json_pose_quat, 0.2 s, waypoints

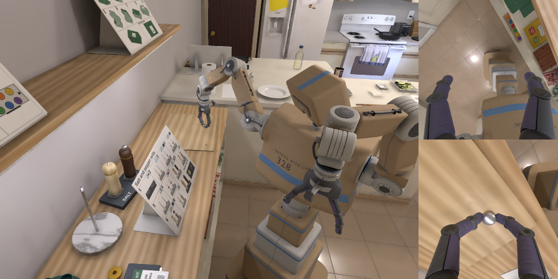R -59 -688 90, 0 0 -100, 10 100 0, 18, tips 0 -16 146, 0 18 146. L 377 158 342, 0 0 -100, 0 -100 0, 126, tips 0 75 146, 0 -74 147. Base. Camera 912 268 902, -60 -57 -56, -69 73 1
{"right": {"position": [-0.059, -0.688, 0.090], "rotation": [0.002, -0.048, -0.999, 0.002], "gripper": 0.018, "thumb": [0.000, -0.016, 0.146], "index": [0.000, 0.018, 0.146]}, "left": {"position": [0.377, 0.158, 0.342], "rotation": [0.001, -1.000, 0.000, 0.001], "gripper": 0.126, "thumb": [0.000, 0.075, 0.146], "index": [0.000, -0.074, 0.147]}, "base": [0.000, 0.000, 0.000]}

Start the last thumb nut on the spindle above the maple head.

{"right": {"position": [-0.040, -0.716, 0.095], "rotation": [0.001, -0.047, -0.999, 0.000], "gripper": 0.003, "thumb": [0.000, -0.005, 0.142], "index": [0.000, 0.003, 0.140]}, "left": {"position": [0.378, 0.157, 0.342]}}
